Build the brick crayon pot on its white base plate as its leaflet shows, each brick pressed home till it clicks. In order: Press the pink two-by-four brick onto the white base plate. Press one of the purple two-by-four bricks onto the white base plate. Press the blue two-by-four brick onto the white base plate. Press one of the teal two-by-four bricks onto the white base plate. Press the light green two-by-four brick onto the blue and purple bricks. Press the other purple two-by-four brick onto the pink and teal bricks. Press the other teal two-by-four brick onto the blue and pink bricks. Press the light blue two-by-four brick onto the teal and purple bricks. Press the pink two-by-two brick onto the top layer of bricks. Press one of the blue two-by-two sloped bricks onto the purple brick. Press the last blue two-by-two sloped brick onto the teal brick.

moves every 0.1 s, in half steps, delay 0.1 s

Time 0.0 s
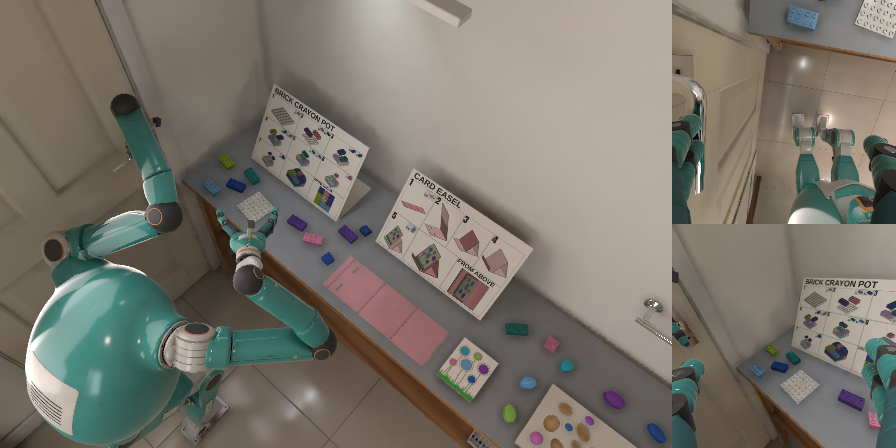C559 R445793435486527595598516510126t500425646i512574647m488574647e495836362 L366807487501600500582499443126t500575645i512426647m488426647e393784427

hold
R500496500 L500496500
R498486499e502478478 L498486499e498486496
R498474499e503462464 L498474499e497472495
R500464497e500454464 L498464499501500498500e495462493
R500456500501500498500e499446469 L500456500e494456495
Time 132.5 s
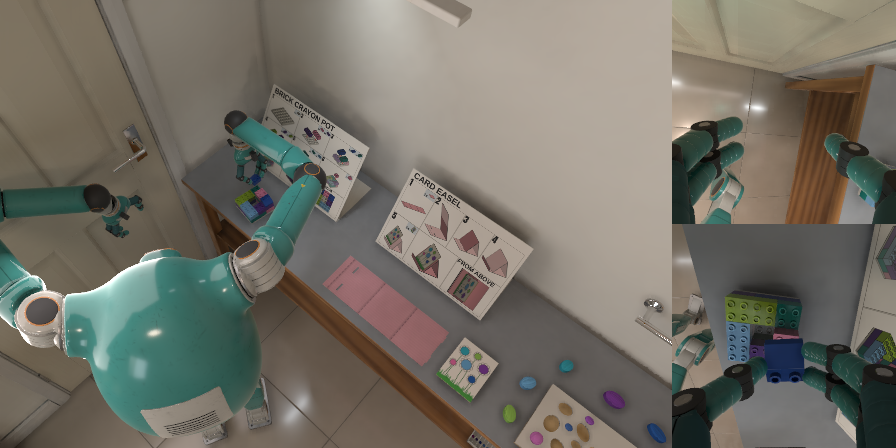C559 R434848505514598483569503572027t500478645i512522646m488522646e481788464 L350833454502595532555472579066t500543646i512459646m488459646e286752403

R497546507488520490500e451516510
R500520503495510496500
R502504501
hold
hold
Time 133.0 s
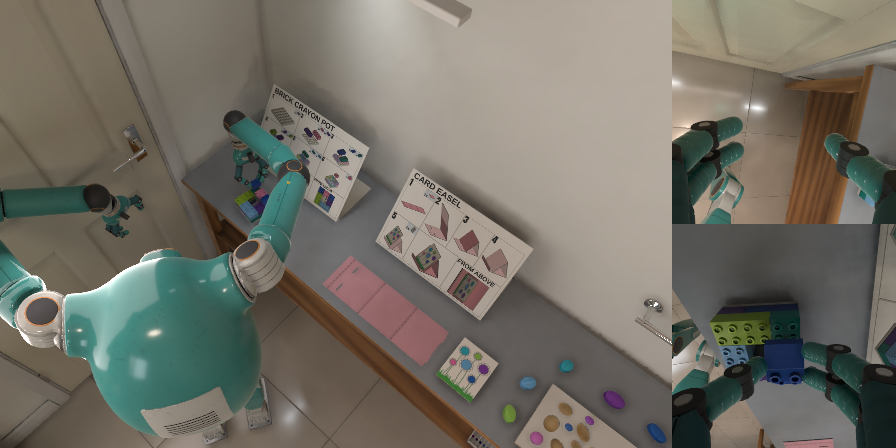C559 R434854506516596476576503565027t500478645i512522646m488522646e474790465 L350833454502595532555472579066t500543646i512459646m488459646e286752403

hold
R499512502
R500522503
R499524502
R500522500
R501520498
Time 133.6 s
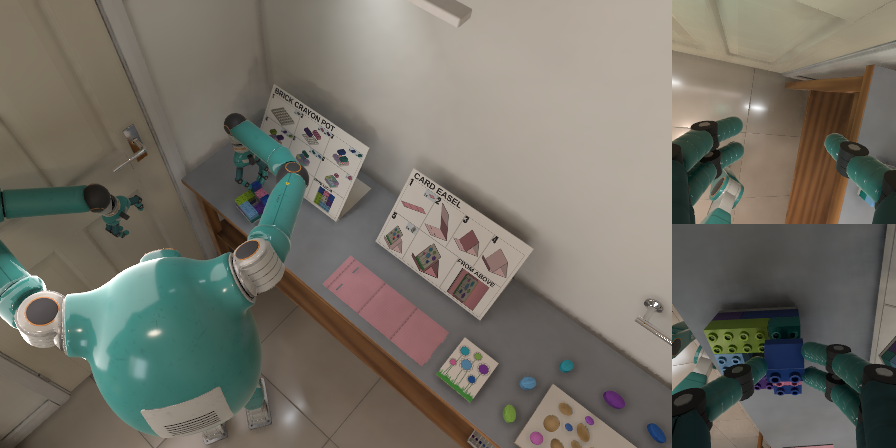C559 R434859506516596476576503565027t500478645i512522646m488522646e473793464 L350833454502595532555472579066t500543646i512459646m488459646e286752403

R501516498
R501512498
R500510500
R500506500
hold
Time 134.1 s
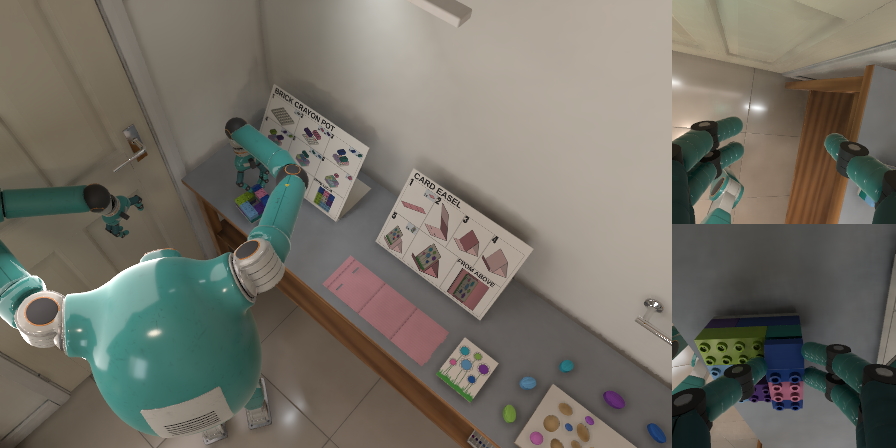C559 R434862506516596476576504565027t500478645i512522646m488522646e473794464 L350833454502595532555472579066t500543646i512459646m488459646e286752403

hold
R500506500501500498500t500517494i500486496m500488497
R500510500t500520492i500484495m500485496
R501516498501500498500i500483494
R501520498503498497500
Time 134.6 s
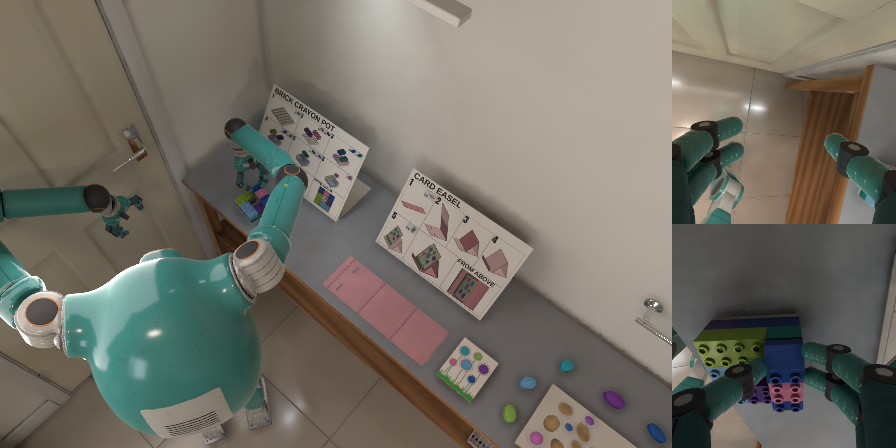C559 R434863506517596477576502565026t500479645i512522646m488522646e473795464 L350833454502595532555472579066t500543646i512459646m488459646e286752403

R501518498t500520492m500485495
R501518498
hold
R503518500
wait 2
R501512498t500510497i500492498m500492498
R501508498t500499500i500499500m500499500
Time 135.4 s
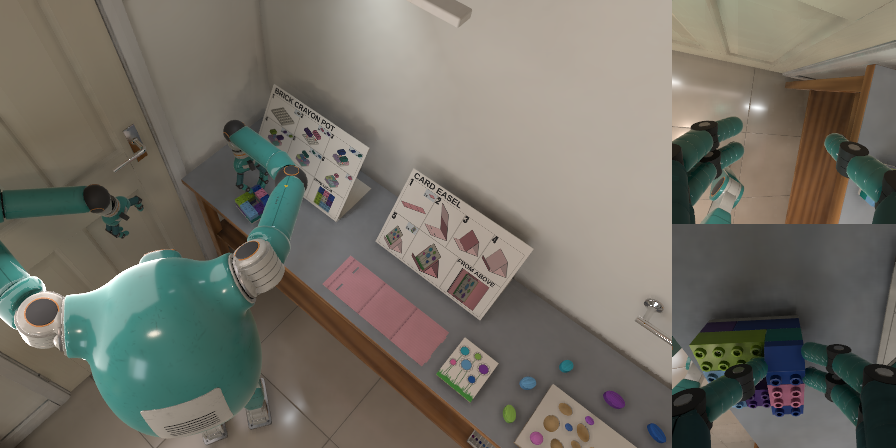C559 R434863506519596478576501565026t500479644i512522646m488522646e473795464 L350833454502595532555472579066t500543646i512459646m488459646e286752403

R500506500t500498500i500501500m500501500
R500502500t500498500i500502500m500502500
Rt500497500i500504500m500504500
R501494498t500491500i500508500m500508500
R501468498506500502500t500480500i500516500m500516500
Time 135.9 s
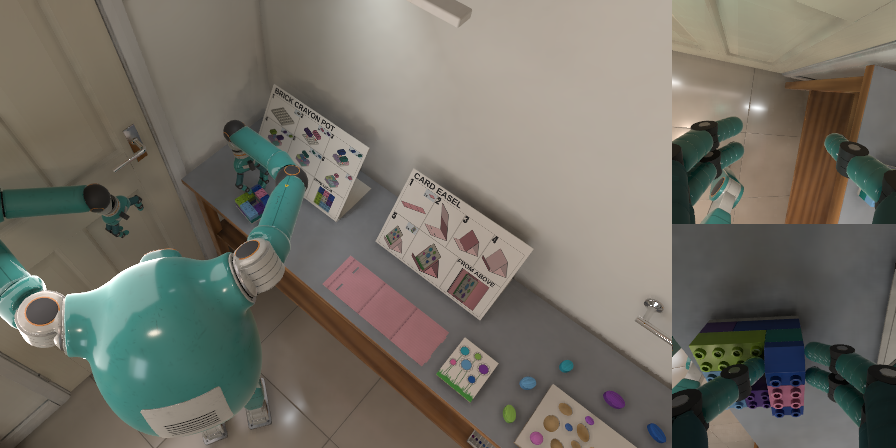C559 R434863506519596477576501566035t500474645i512527646m488527646e473795464 L350833454502595532555472579066t500543646i512459646m488459646e286752403

R497436503515500507500t500483501m500515501
R492412514535496518500i500510501
R484396523551492529500m500505500e589450482
R476392540546484526500t500499500i500502500e558450488
R468396556532478518500i500501500e510456503
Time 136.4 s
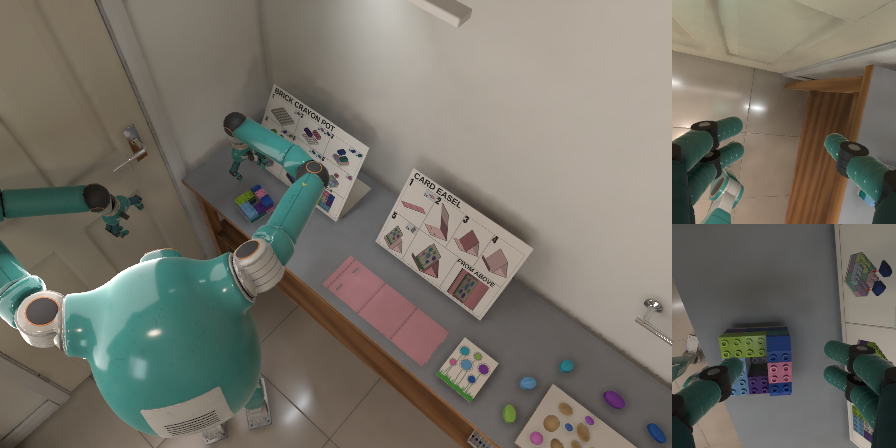C559 R429836514500599514570490571067t500457645i512541647m488541647e490784461 L350833454502595532555472579066t500543646i512459646m488459646e286752403

R461400561525478510500
R459404557522482508500
R469424542523486506500
R482450526526492506500
R490476512517496504500
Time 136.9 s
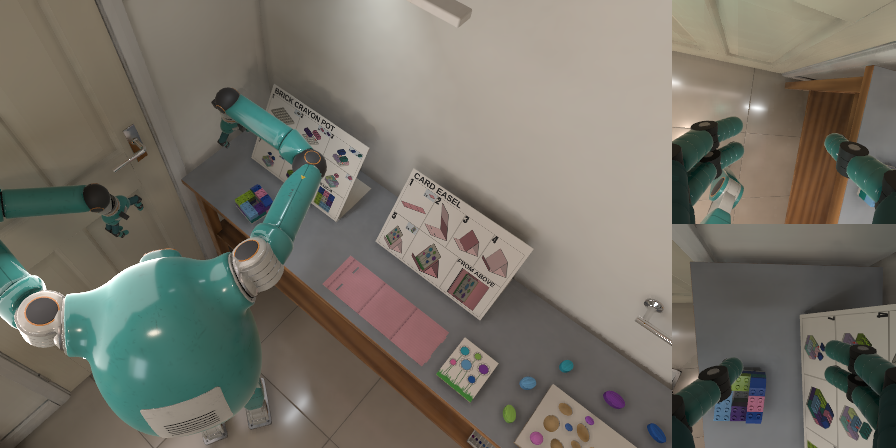C559 R421816526491594534562478576067t500457645i512541647m488542646e487776463 L350833454502595532555472579066t500543646i512459646m488459646e286752403

R496494505
hold
hold
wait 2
R501504498
hold
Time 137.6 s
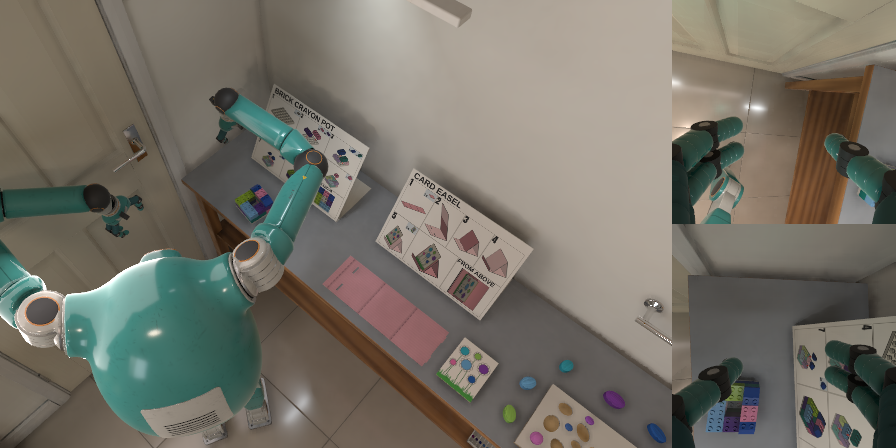C559 R421815527490593536561477576067t500457645i512541647m488542646e487775463 L350833454502595532555472579066t500543646i512459646m488459646e286752403

R500504500
hold
hold
hold
hold
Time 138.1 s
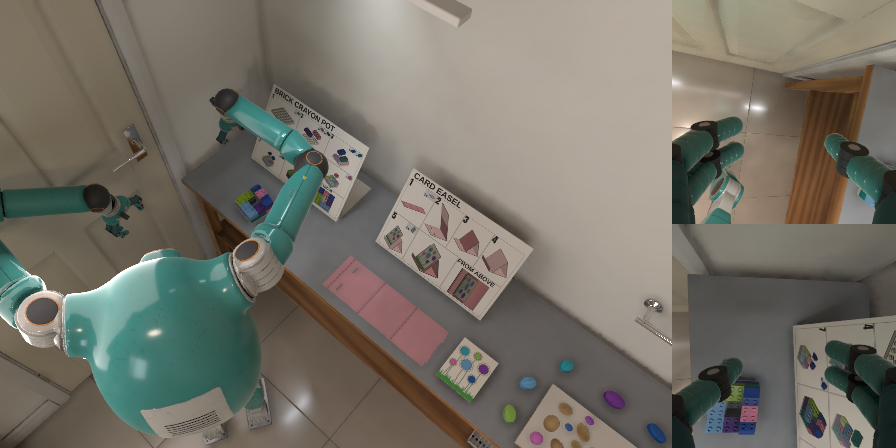C559 R421816527490593536561477576067t500457645i512541647m488542646e487776463 L350833454502595532555472579066t500543646i512459646m488459646e286752403

hold
hold
hold
hold
hold
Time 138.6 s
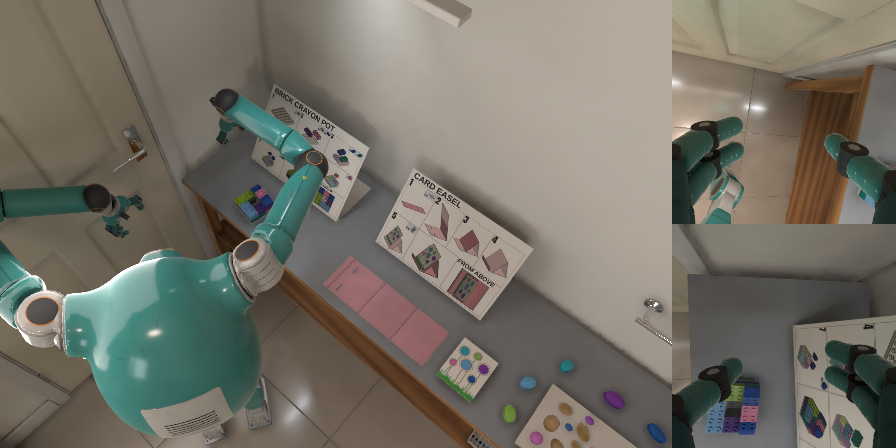C559 R421816526490593536561477576067t500457645i512541647m488542646e487776463 L350833454502595532555472579066t500543646i512459646m488459646e286752403

done
